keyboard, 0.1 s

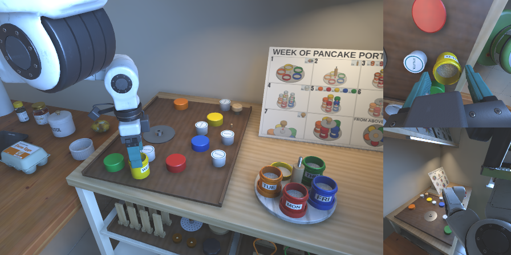R -172 451 582, 0 100 0, 14 0 -99, 66. Base. Camera 531, -3 54 84, 100 5 0

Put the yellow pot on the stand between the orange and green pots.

> f5 z4
